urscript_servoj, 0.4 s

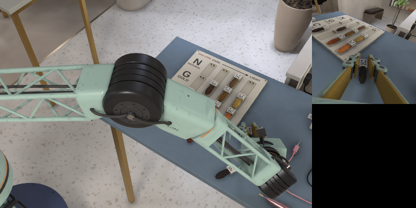R joints -28 75 63 -117 -69 46, 745 706 29, -46 70 -54, 84 55 0, 25. Torso joints 227. Camera 914 -45 1082, -38 49 -78, 81 58 -3
servoj([-0.4937, 1.3069, 1.0980, -2.0354, -1.2078, 0.8025])
rq_move(219)
set_torso([0.227])

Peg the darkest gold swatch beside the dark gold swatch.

servoj([-0.4948, 1.2889, 1.1101, -2.0368, -1.2096, 0.8084])
rq_move(255)
